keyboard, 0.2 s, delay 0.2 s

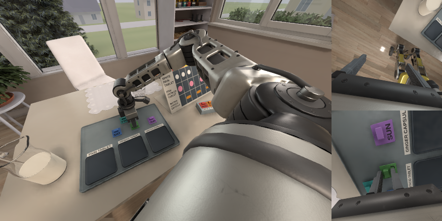R -165 450 351, 0 100 0, 46 0 -89, 23. L -360 122 -210, 0 100 0, 67 0 74, 110. Base. Head -48 46. Camera 1230, 0 72 70, 100 0 0

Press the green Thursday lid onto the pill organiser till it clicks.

R> x6
